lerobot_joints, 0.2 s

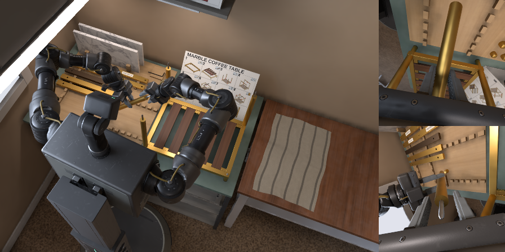R joints 96 9 -113 92 -28 12 -6, 510 98 319, -7 64 -77, 7 -76 -64, 45. L joints 81 42 -100 104 -53 0 64, 501 185 218, 3 -42 -91, 100 9 -1, 25. Torso joints 869. Base. Camera -343 -457 1849, 46 17 -87, 44 -90 5
{"right_j1.pos": 96.2, "right_j2.pos": 9.2, "right_j3.pos": -113.0, "right_j4.pos": 92.5, "right_j5.pos": -27.8, "right_j6.pos": 12.2, "right_j7.pos": -6.3, "right_grip.pos": 41, "left_j1.pos": 80.6, "left_j2.pos": 42.1, "left_j3.pos": -100.0, "left_j4.pos": 104.1, "left_j5.pos": -53.5, "left_j6.pos": 0.0, "left_j7.pos": 64.3, "left_grip.pos": 23, "t1.pos": 869.1, "forward.pos": 0.0, "left.pos": 0.0, "turn_left.pos": 0.0}

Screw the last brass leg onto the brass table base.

{"right_j1.pos": 94.5, "right_j2.pos": 7.0, "right_j3.pos": -113.9, "right_j4.pos": 90.4, "right_j5.pos": -26.7, "right_j6.pos": 11.3, "right_j7.pos": -6.6, "right_grip.pos": 41, "left_j1.pos": 80.6, "left_j2.pos": 42.0, "left_j3.pos": -100.1, "left_j4.pos": 104.2, "left_j5.pos": -53.4, "left_j6.pos": -0.2, "left_j7.pos": 64.3, "left_grip.pos": 0, "t1.pos": 870.7, "forward.pos": 0.0, "left.pos": 0.0, "turn_left.pos": 0.0}
